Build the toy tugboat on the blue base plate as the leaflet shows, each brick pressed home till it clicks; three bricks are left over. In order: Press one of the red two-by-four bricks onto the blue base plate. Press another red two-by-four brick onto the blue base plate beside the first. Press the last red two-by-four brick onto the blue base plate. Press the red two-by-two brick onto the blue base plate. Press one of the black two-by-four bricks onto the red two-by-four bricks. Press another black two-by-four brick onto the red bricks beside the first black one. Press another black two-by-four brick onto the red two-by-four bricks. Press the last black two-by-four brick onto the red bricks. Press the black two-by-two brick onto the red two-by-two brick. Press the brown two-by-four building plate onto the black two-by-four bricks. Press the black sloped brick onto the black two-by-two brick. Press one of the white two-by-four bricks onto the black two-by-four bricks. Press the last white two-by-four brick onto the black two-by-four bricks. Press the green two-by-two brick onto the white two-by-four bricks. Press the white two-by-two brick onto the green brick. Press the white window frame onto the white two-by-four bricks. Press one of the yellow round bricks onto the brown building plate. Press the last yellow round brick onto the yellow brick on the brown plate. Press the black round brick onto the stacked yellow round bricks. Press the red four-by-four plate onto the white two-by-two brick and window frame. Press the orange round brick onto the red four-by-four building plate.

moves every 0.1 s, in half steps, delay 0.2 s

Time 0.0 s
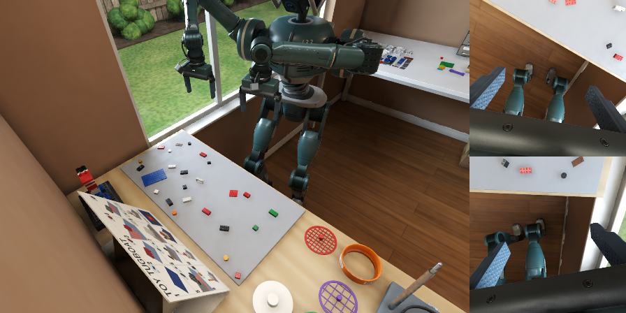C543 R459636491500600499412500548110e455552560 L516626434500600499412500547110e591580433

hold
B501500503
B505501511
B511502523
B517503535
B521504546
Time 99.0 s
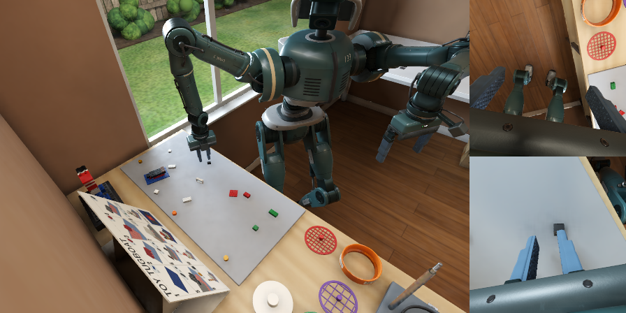C543 R461692449499600500595501531026e458562440 L608626378501600499404500472110e662580430

hold
hold
hold
hold
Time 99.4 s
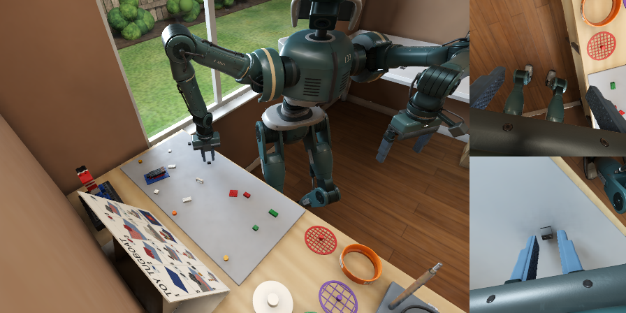C543 R464694450500600500598500518026e457565436 L608626378501600499404500472110e662580430

R498514501
R497526503
R497524503
R498514501500500500474
hold
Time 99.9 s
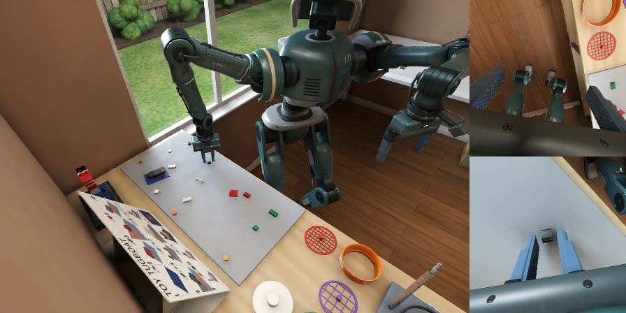C543 R463697450500600500598500518026e455569435 L608626378501600499404500472110e662580430

hold
hold
R500496500
R500480500
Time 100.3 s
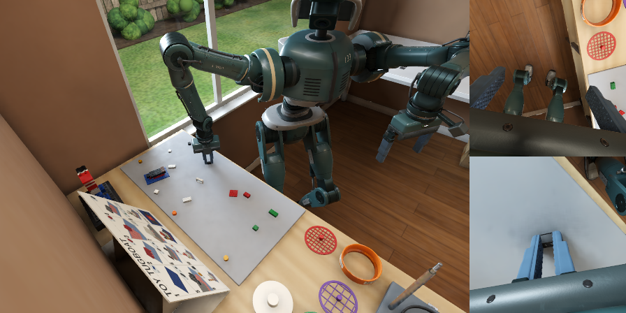C543 R463698450500600500598500518015e455570435 L608626378501600499404500472110e662580430

R497466499500496500500
R483468493498484501500
R462478487498468501500
R444484483498452501500
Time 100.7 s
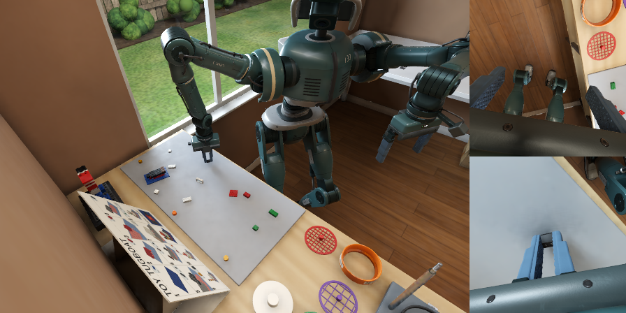C543 R463694450500600500598500519015e457566437 L608626378501600499404500472110e662580430

R434484478498442501500
R429486475498438501500
R427488476496438501500
R427490476496438499500
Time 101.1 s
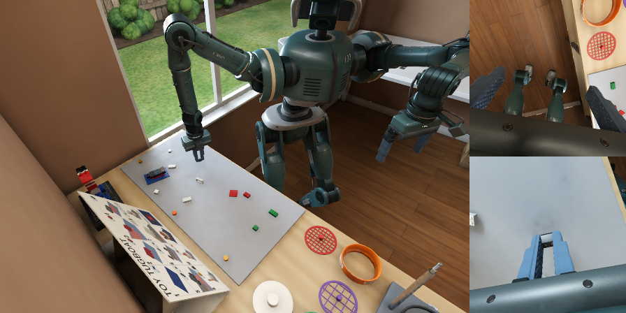C543 R452690447499600498587502549015e457560447 L608626378500600499404500472110e662580430

R429492475497438499500
R430494473497438499500
R430496473497438499500
R429498475496438499500
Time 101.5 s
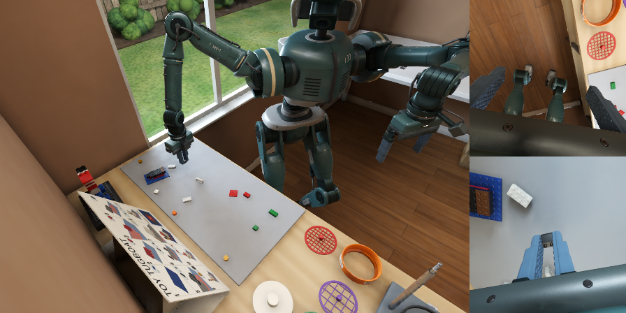C543 R437688442501600496556503583015e452565472 L608626378500600499404500472110e662580430

R429498475496438499500
R429500475497438499500
R429502475497436499500
R431506474497436497500
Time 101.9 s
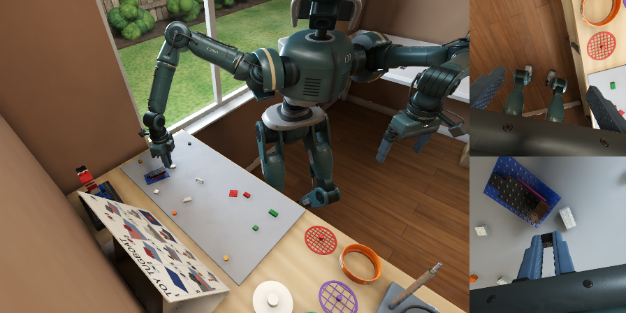C543 R419687436504600494509506599015e447580481 L608626378500600499404500472110e662580430

R431510476499440496500
R443512481499450498500
R458510487500462500500
R477506493498478501500
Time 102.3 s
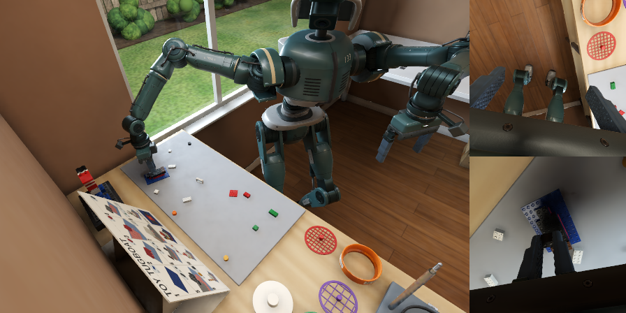C543 R406688431509599495469507595015e444589478 L608626378500600499404500472110e662580430

hold
hold
hold
hold
